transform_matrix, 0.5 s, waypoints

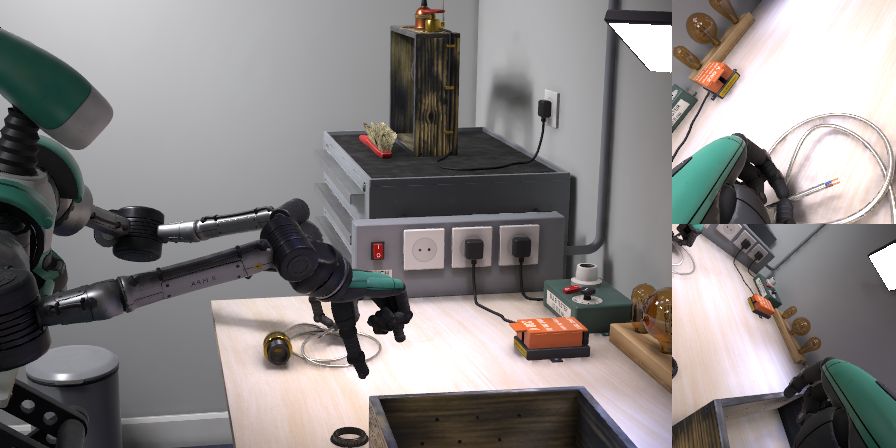R 578 -392 959, 33 1 -95, 69 68 25, 48, tips 15 4 125, 15 90 125, 7 43 74, -9 40 66, -21 39 59. L 609 182 787, -7 3 -100, -89 45 8, 0, tips 17 -37 107, 19 -52 109, 6 -45 63, -10 -44 55, -22 -42 51. Camera 309 -1719 1455, 15 96 -24, 99 -16 0
right matrix: -0.643 0.693 0.327 0.578 0.735 0.678 0.011 -0.392 -0.214 0.247 -0.945 0.959; gripper: 0.048; thumb: 0.015 0.004 0.125; index: 0.015 0.090 0.125; middle: 0.007 0.043 0.074; ring: -0.009 0.040 0.066; little: -0.021 0.039 0.059
left matrix: -0.454 -0.888 -0.069 0.609 -0.891 0.453 0.033 0.182 0.002 0.076 -0.997 0.787; gripper: 0.000; thumb: 0.017 -0.037 0.107; index: 0.019 -0.052 0.109; middle: 0.006 -0.045 0.063; ring: -0.010 -0.044 0.055; little: -0.022 -0.042 0.051

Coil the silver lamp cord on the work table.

right matrix: -0.643 0.693 0.327 0.578 0.735 0.677 0.011 -0.392 -0.213 0.248 -0.945 0.958; index: 0.015 0.089 0.125
left matrix: -0.090 -0.993 -0.072 0.644 -0.996 0.090 0.009 0.174 -0.002 0.072 -0.997 0.778; thumb: 0.018 -0.047 0.101; index: 0.021 -0.042 0.102; ring: -0.010 -0.043 0.055
